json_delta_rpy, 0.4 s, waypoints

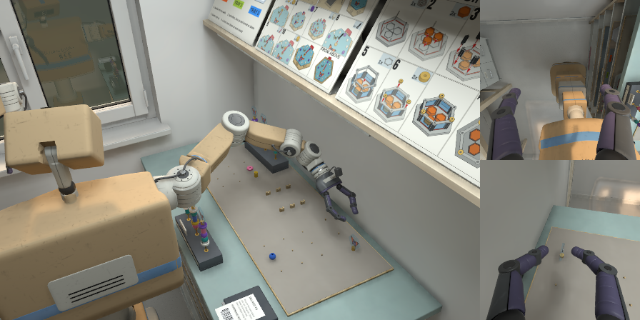R -96 -769 130, -81 -14 -56, -16 99 -1, 37, tips 0 -27 146, 0 27 147. L 397 98 321, 0 0 -100, 0 -100 0, 126, tips 0 75 146, 0 -74 147. Base. Camera -843 -87 1001, 77 -32 -56, -42 -91 -5

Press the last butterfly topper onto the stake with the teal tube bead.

{"right": {"position": {"x": -40.7, "y": -0.5, "z": -40.8}, "rotation": {"roll": 0.6, "pitch": 0.3, "yaw": -10.1}, "grip": 0.30, "thumb": {"thumb_x": 0.0, "thumb_y": -0.5, "thumb_z": 0.1}, "index": {"index_x": 0.0, "index_y": 0.2, "index_z": 0.1}}, "left": {"position": {"x": -0.2, "y": -0.2, "z": 0.1}, "rotation": {"roll": 0.1, "pitch": 0.0, "yaw": 0.0}}, "base": {"forward": -0.1, "left": 0.0, "turn_left": 0.0}}
